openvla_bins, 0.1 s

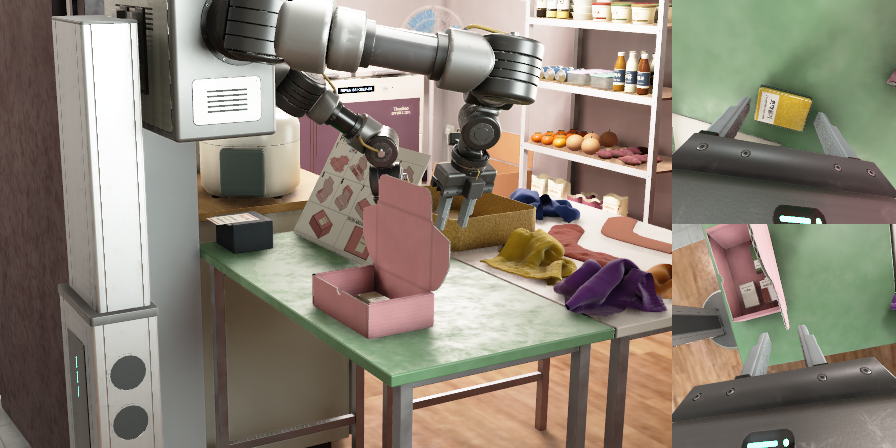R 220 -5 1968, -18 83 53, 89 -9 45, 39. L 142 100 2378, 14 96 22, -83 23 -51, 90. Base. Camera 707, 0 -97 -24

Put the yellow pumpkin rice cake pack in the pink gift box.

128 128 128 128 128 128 91 128 129 128 128 128 128 209 128 128 128
